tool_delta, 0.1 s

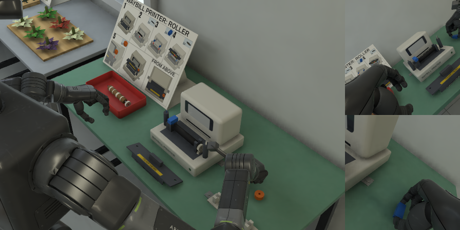R 209 1027 847, -10 99 10, 67 0 74, 14, tips 15 26 124, 15 68 125, 7 43 67, -10 41 59, -21 40 54. L -240 900 1015, 34 94 7, -84 34 -42, 35, tips 15 -22 125, 23 -71 125, 6 -71 125, -10 -40 66, -22 -39 60. Base. Camera 1052, 0 66 75, 100 1 0

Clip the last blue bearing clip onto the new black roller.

R500500501500500500486t501516495i503482495m500500498r500501498l500501498 L500500500500500500499t500500500i500499500m500500500r500500500l500500500
